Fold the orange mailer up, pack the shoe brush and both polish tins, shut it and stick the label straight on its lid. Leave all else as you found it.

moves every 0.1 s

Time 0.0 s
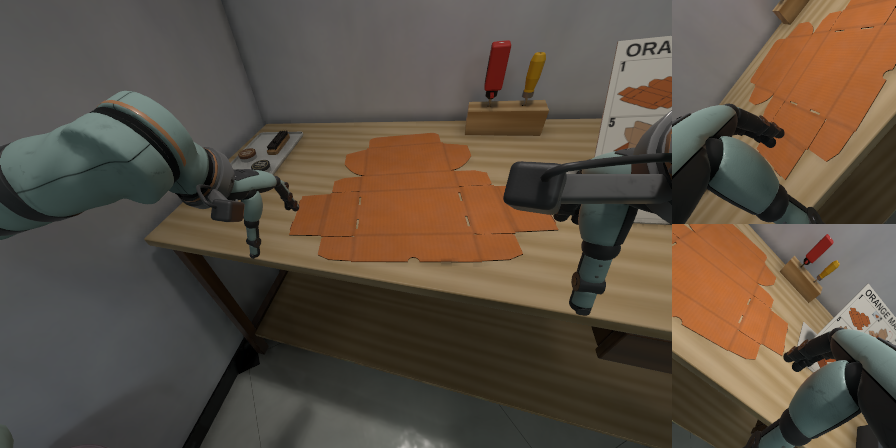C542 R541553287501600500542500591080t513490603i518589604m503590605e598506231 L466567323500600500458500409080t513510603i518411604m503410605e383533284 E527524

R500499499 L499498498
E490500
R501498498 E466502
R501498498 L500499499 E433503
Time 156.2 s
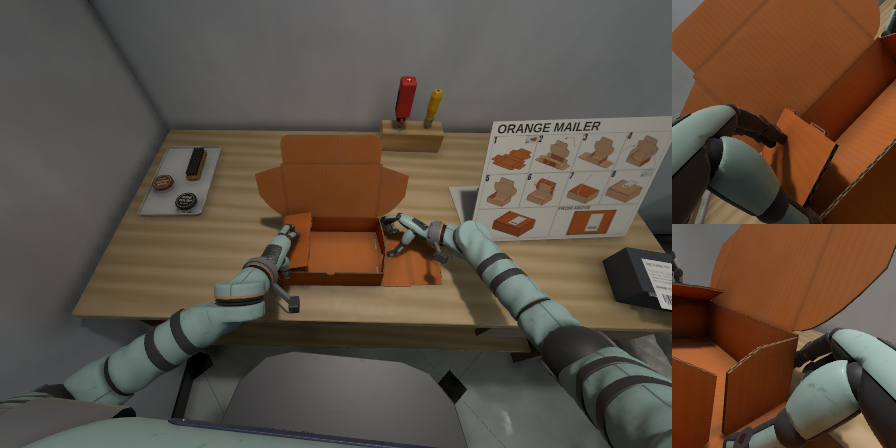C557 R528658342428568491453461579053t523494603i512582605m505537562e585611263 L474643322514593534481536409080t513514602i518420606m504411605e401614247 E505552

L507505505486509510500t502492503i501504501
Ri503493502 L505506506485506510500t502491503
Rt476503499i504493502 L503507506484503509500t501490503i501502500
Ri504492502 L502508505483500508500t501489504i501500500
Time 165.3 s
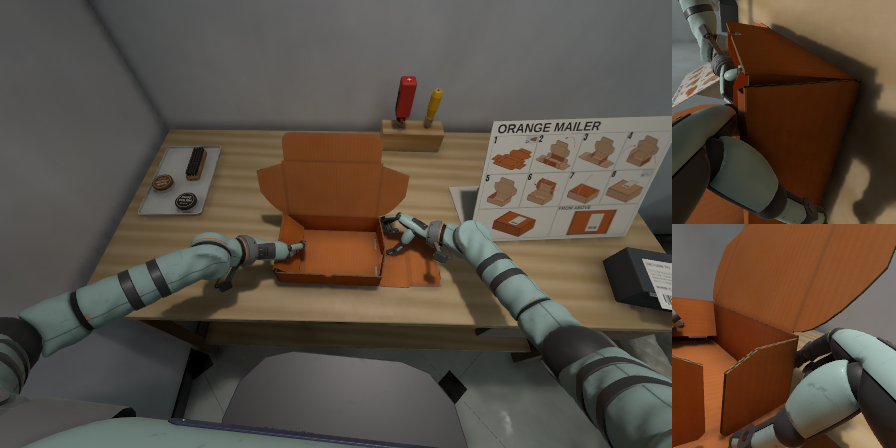C557 R528658342427568491454461580049t520498604i513582605m505537562e585611263 L466655333507577564400504506065t513497606i517422607m504417605e388599263 E505552

Ri504493502 L501499500
Rt470502495i504492502
Rt470502496
hold
Rt471502496
hold
Rt470501496
Rt472501496
Rt471501496
Rt470501496
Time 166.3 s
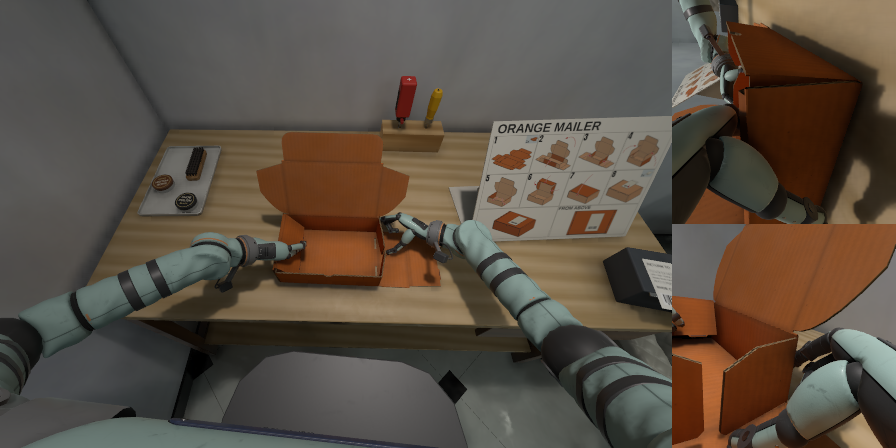C557 R528658342427568491454461579049t521498604i513582606m505537562e585611263 L466655333507577564400504506064t513497606i517422607m504417605e388599263 E505552

Ri503492502
hold
Rt469501496
Rt469502495
Rt468502495
Ri502492501
hold
hold
Ri503492502
Rt468502495
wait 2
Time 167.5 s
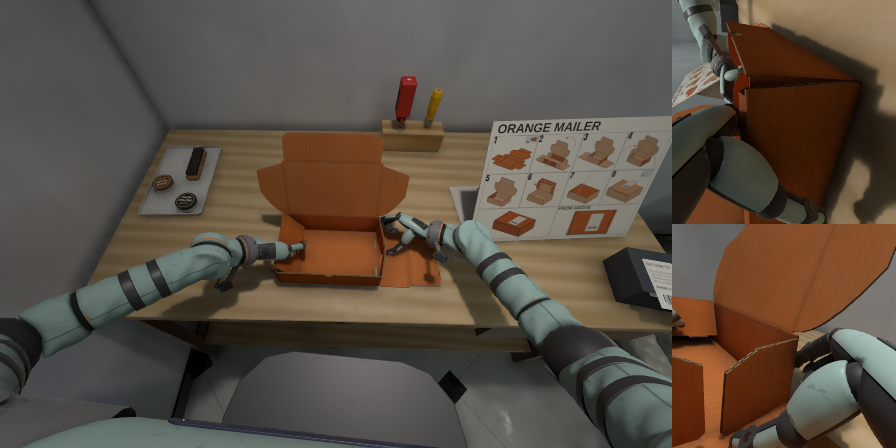C557 R528658342427568491454461580049t520498604i513582605m505537562e585611263 L466655333507577564400504505065t513497606i517421607m504417605e388599263 E505552

hold
hold
hold
Ri504492502
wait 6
L500500501
L499500501
L497499501
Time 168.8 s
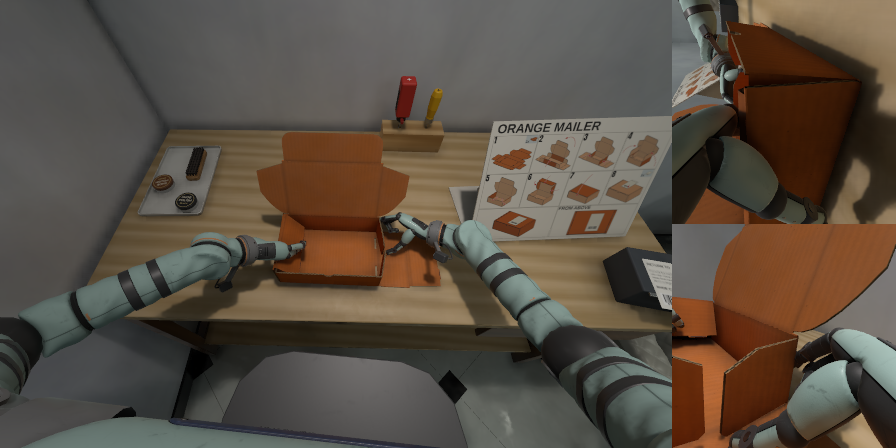C557 R528658342427568491454461580049t520498604i513582606m505537562e585611263 L466655333507577564400504506065t513497606i517420607m504417605e388599263 E505552

Ri504492502 L497499501
L497500501
hold
Ri503493502
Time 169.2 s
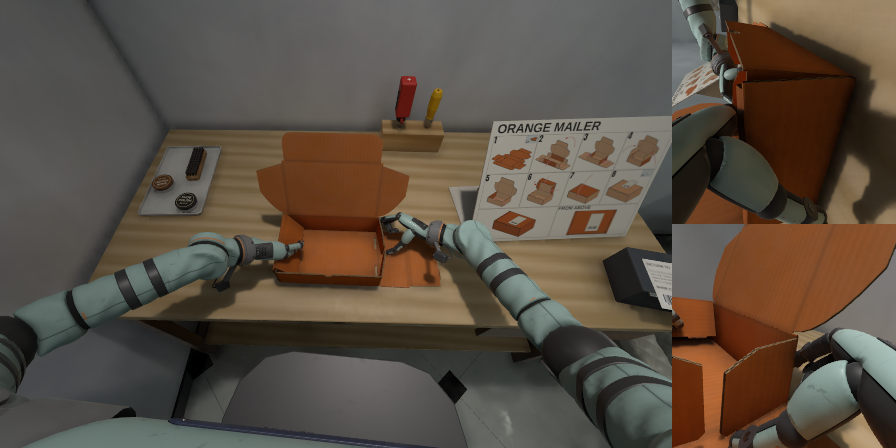C557 R528658342427568491454461580049t520498604i513583606m505537562e585611263 L465655333507577564400504506066t513497606i517419607m504417605e387598263 E505552

Ri503493501 L500499500
hold
hold
hold
hold
Ri503493502
Ri503492502
hold
Ri503491502
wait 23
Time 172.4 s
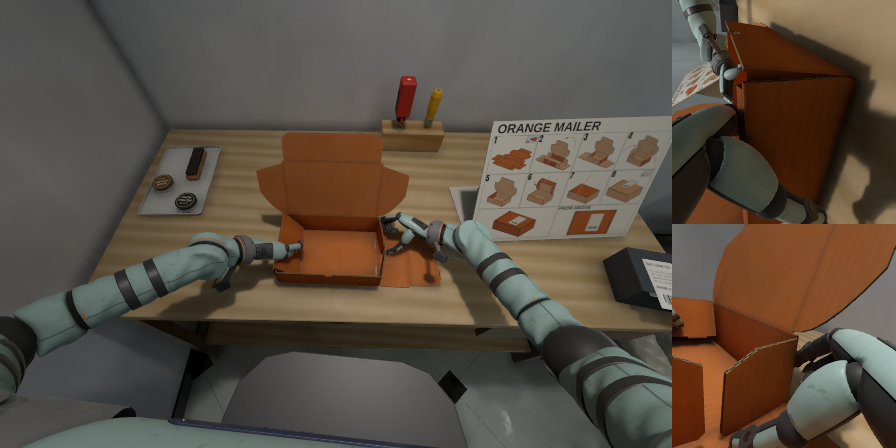C557 R528658342427568491454461580049t520498604i513583605m505537562e585611263 L465655333507577564400504505066t513497606i517419607m504417605e387598263 E505552

L498499501
L497499501
L496499500
hold
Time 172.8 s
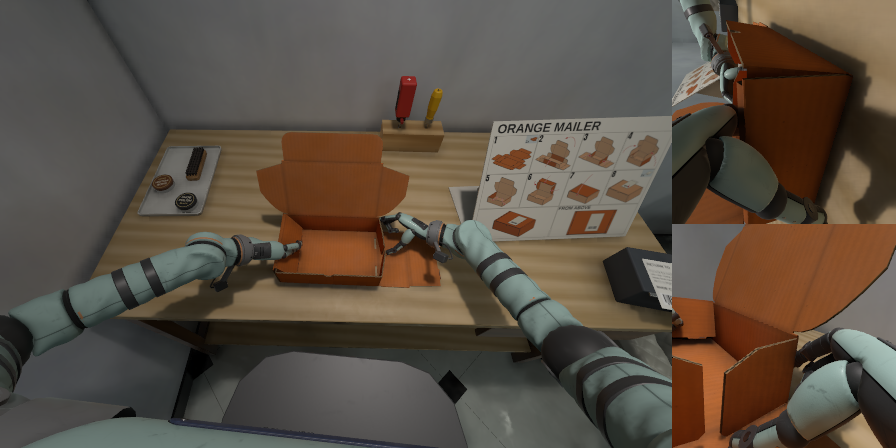C557 R528658342427568491454461580049t520498604i513583605m505537562e585611263 L463655333507577564400504506066t513497606i517418606m504417605e386597263 E505552

L498500501i500502500
Lt500498500i500503500m500501500
Lt500497500i500503500
Lt500496500i500503500
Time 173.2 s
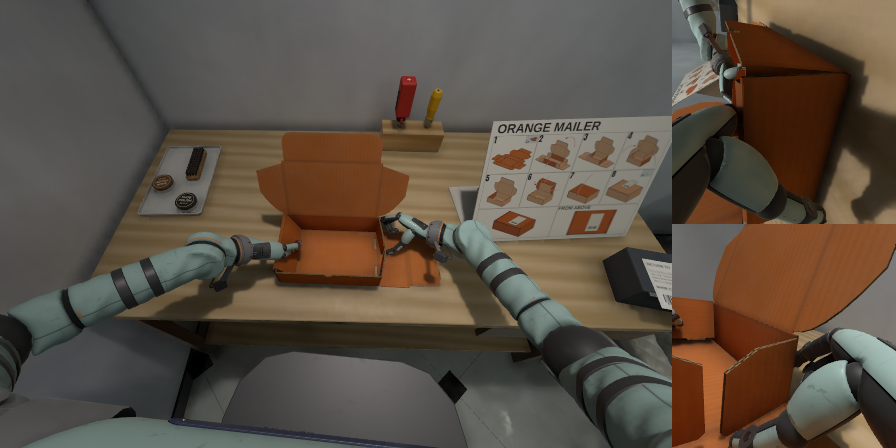C557 R528658342427568491454461580049t520498604i513583605m505537562e585611263 L463655333507577564400504506062t513494606i517421607m504418605e386596264 E505552

Lt500496500i500503500m500502500
Lt500495500i500503500m500502500
Lt500495500i500504500m500503500
Lt500494499i500504499m500503500
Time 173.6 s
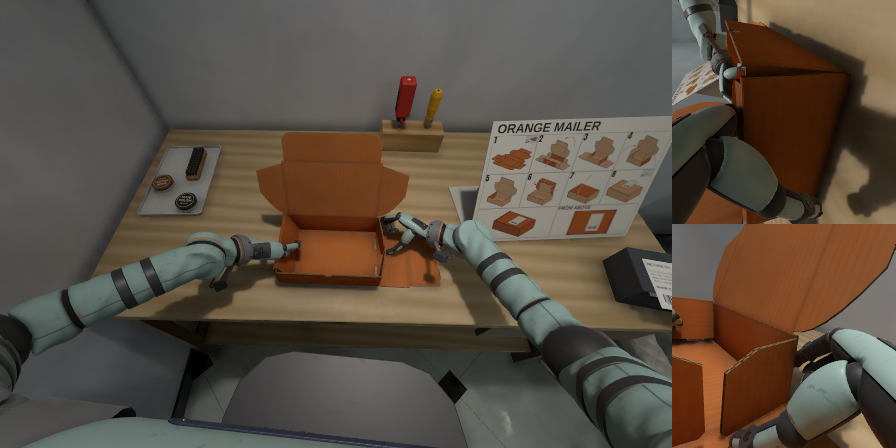C557 R528658342427568491454461580049t520498604i513583605m505537562e585611263 L463655333507577564400504506053t513489606i517425608m504421605e386596264 E505552

Ri502491502 Lt500494499i500504499m500503500
Lt500493499i500506499m500504500
L500499500t501488497i500513498m500510499
Lt501487497i500515498m500511499
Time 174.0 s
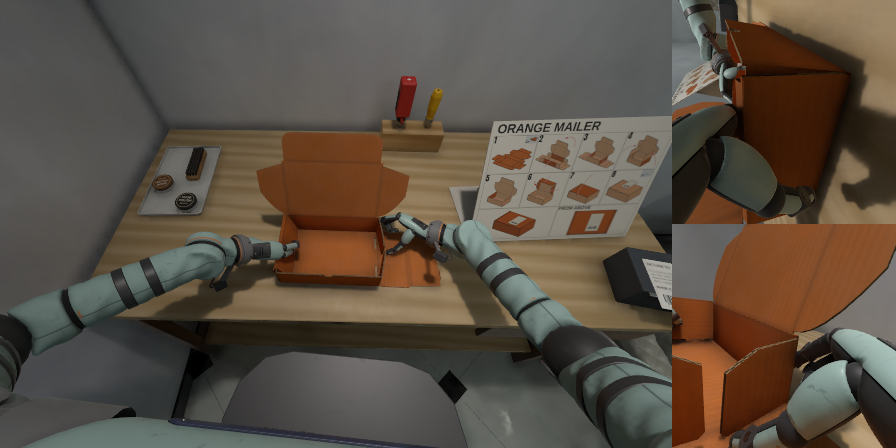C557 R528658342427568491454461580049t520498604i513583606m505537562e585611263 L463655333507577564400504505036t513478604i517431606m504428605e386596264 E505552

Lt501487496i500516497m500511499
Ri503492502 Lt501487496i500516497m500511499
Lt501488496i500516496m500510498
Lt500490497i500514497m500509499
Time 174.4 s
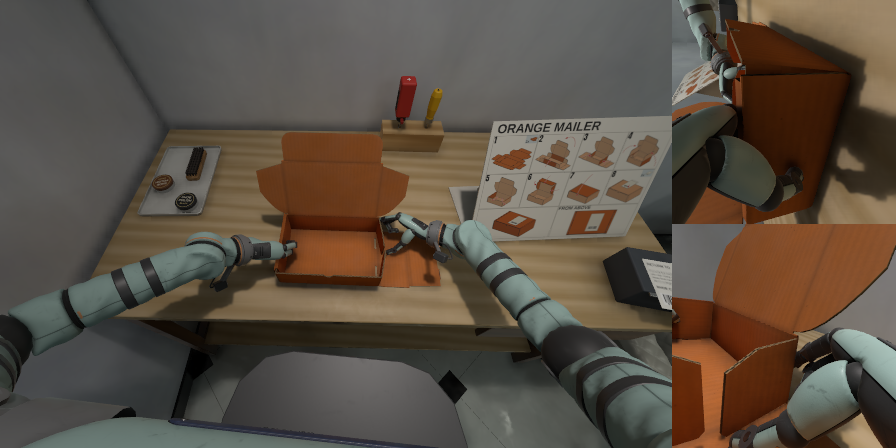C557 R528658342427568491454461580049t520498604i513583606m505537562e585611263 L463655333507577564400504505008t515463599i518443604m504441603e386597263 E505552

Lt500492498i500513497m500507499
Lt500493498i499513496m500507499
Ri503492501 Lt501491496i499515495m500508498
Ri503493501 Lt501489495i499516495m500508498
Lt501488495i500517495m500509498
Lt502487493i500518494m500509497
Ri503493502 Lt502485492i499519493m500510497
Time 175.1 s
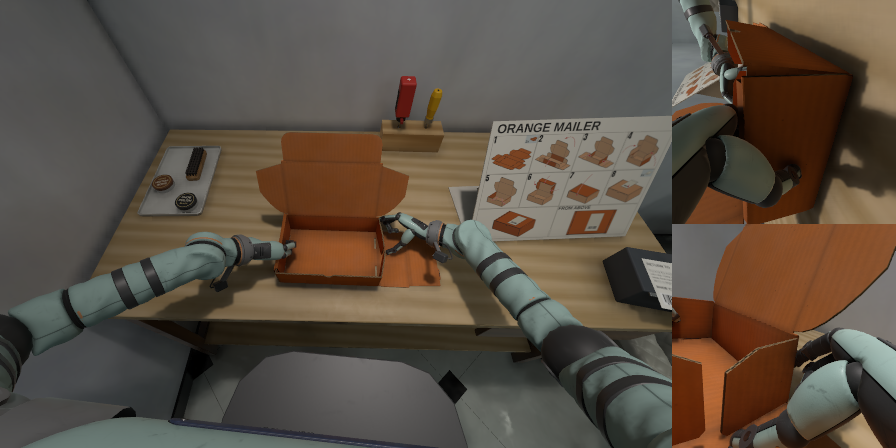C557 R528658342427568491453461579049t520498604i513583605m505537562e585611263 L463655333507577564400504506004t514461600i517445605m503445605e386597264 E505552

Ri503492502 Lt502484491i499519492
Li499520492m500511496
Ri503491502 Lt502483490
Lt503482489i499521491
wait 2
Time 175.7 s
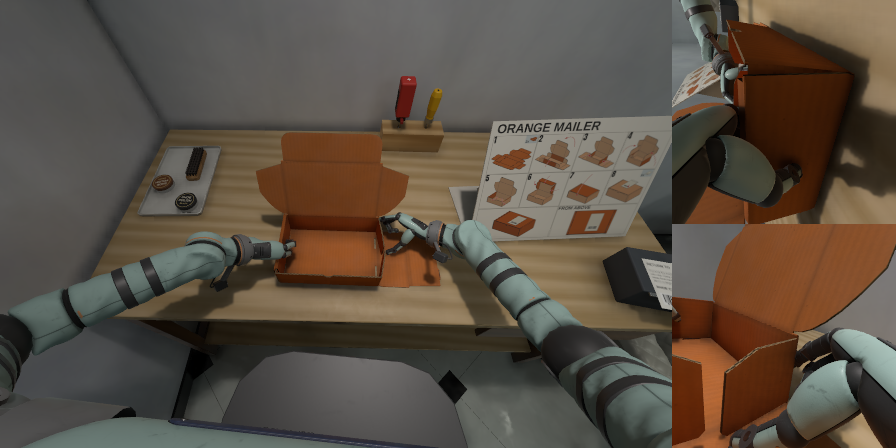C557 R528658342427568491454461579049t520498604i513583605m505537562e585611263 L463655333507576564400505506003t515461600i523446605m503445605e386596264 E505552

Lt502481489i494521491m501511496
hold
hold
hold
hold
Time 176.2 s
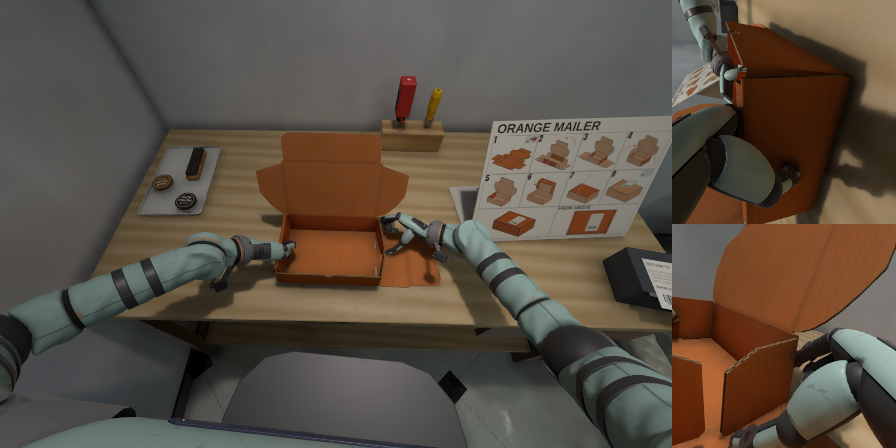C557 R528658342427568491454461580049t520498604i513583605m505537562e585611263 L463655333507577564400504506003t514461600i514446605m504445605e386596264 E505552

hold
L496499502500499500500
L494499502
L493499502
Lm500512495
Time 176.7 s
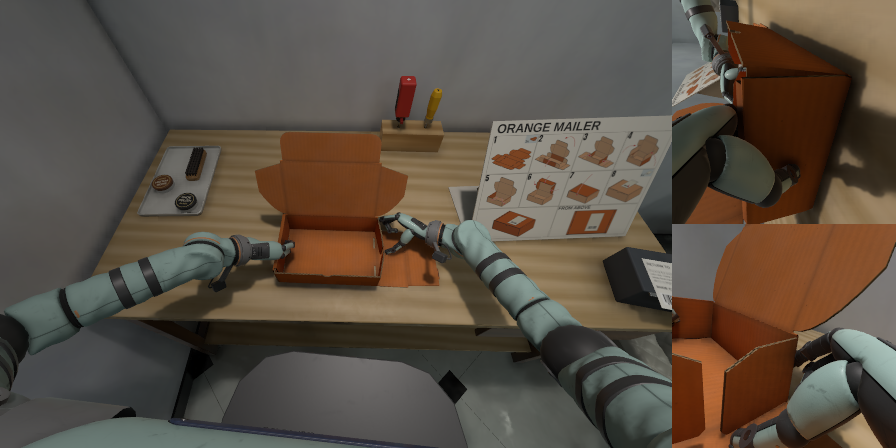C557 R527658342427568491454461580048t520499604i513583605m505537562e585611263 L462655333507577564400505506003t514460600i514445605m504444605e385596264 E505552

hold
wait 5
L498500501
L499500501
L499499501
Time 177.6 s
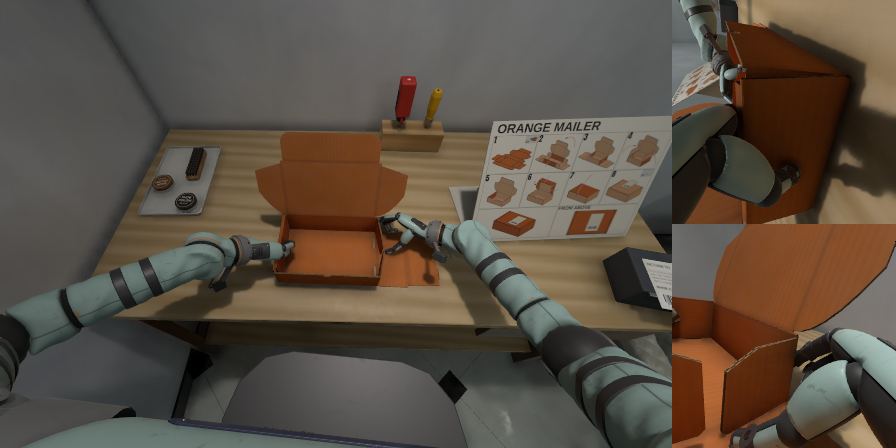C557 R528658342427568491454461579048t520499604i513583605m505537562e585611263 L463655333507577564400504506003t513461600i514445605m503444605e385596264 E505552

hold
L499499501
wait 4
Lt503482489i503522491m501513494
L500499501
L502499501
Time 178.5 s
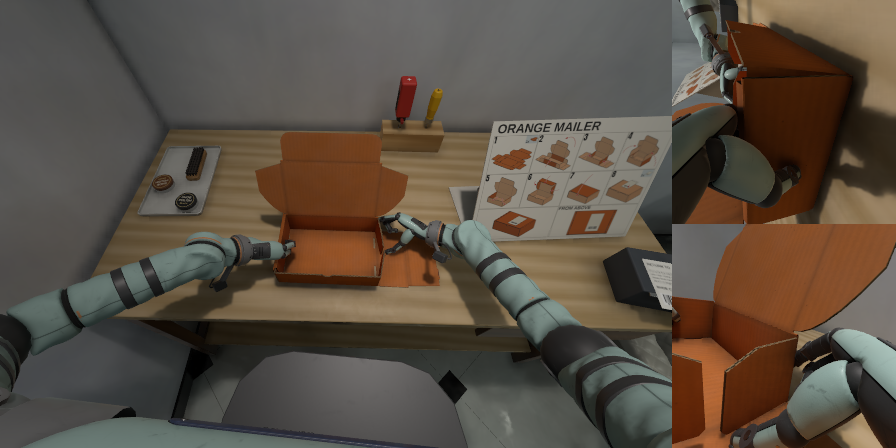C557 R528658342427568491454461579048t520499604i513583605m505537562e585611263 L463655333507577564400504506003t514462600i517446605m503445604e386596264 E505552

hold
Lt502480488i499519492m501511495
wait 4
Ri502491502
L500501501t502485492i502515494m500508496
L500503501t501490496i502512496m500507498
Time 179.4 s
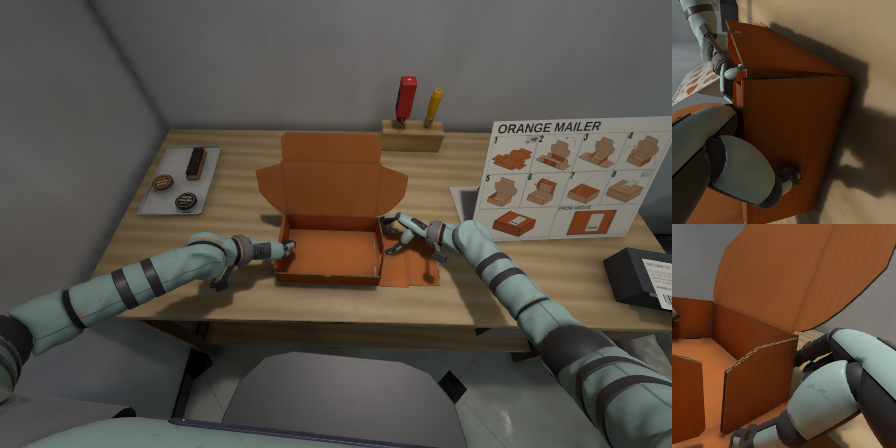C557 R528658342427568491454461579049t520499604i513584605m505537562e585611263 L464655333507577564400505505003t513462601i516447605m503446604e386597264 E505552

L500505500t500493497i501510497m500505498
R501505499 L500507500t500495498i500507498
R502502499 L500508501t500496498i500506498m500504498
R502500500i503490502 L500507501t502497499i500505499m500503499
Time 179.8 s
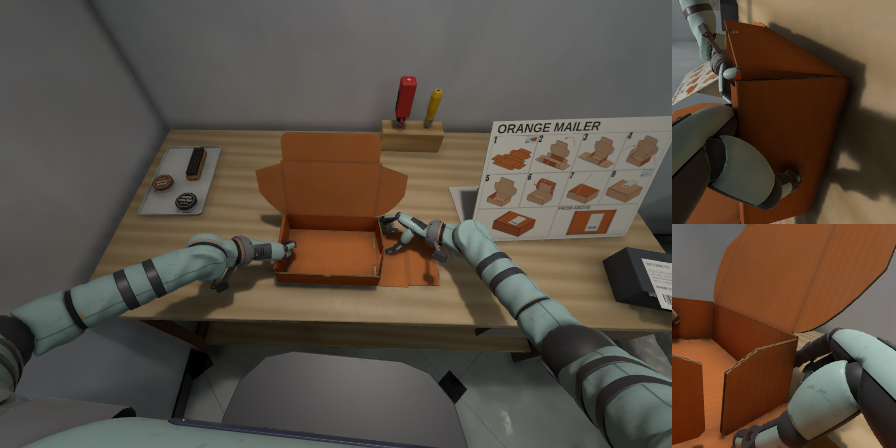C557 R528657342427568491453461579047t517500604i512583605m505537562e585611263 L464656333507577564400505505005t512464601i518447605m503446604e386597264 E505552

R502500500 L499507501i500503499m500502500
R502499500 L499508500t502497499i499506498m501503500
R502498500 L499508500t502497500
R502498501t481498495 L499509501
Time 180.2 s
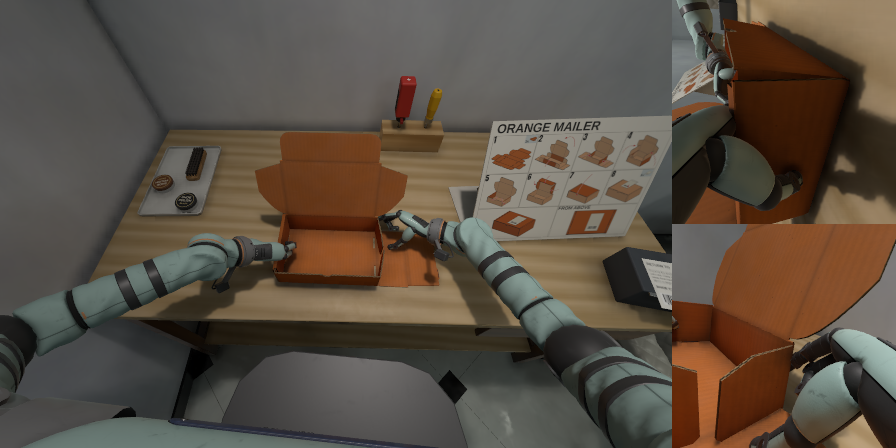C557 R528656342427568492453460579043t504503604i513580606m505537562e586611263 L464656333507577563400505505006t512466602i517448604m503447604e386597264 E505552

R501498501t486497496i503494501 L498510501i500505499
R501498500t490496497
Rt493496498i502496501 Li500505499
Rt497495499
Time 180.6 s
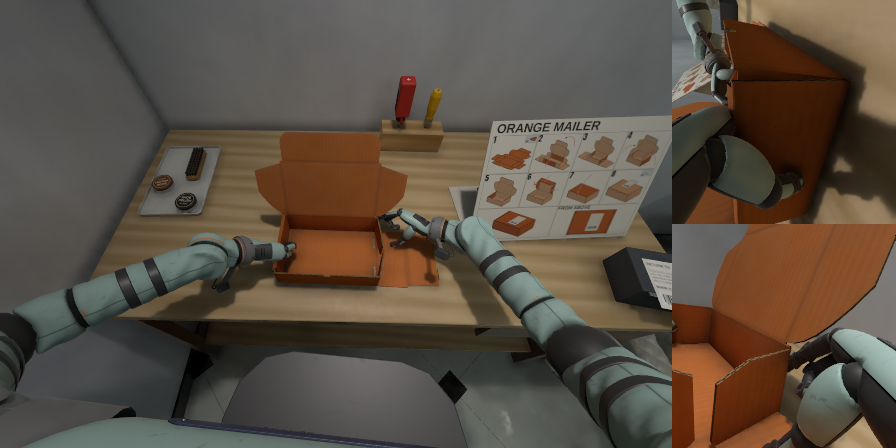C557 R528655343427568493453458578042t498503602i514579606m505537562e586611263 L464657333507578562400505505006t512467603i517449604m504448604e386597264 E505552

Rt499495499i502497501 Lm500503500
Rt501494499
Rt503494500i501498500
Rt506494500i501499500
Rt507495501 L497509501
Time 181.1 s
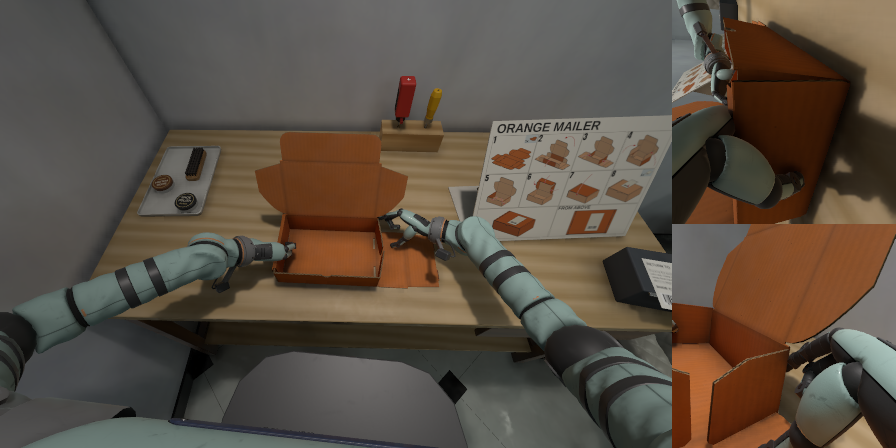C557 R528655342427568493453458577045t501500603i515579606m505537562e586611263 L464657333507578562400505505006t512467603i517449604m504448605e386597264 E505552

Rt508496501i500500499 L497512501
Rt508497501 L497513501
Rt505496500i499500500 L497513501
Rt504494500
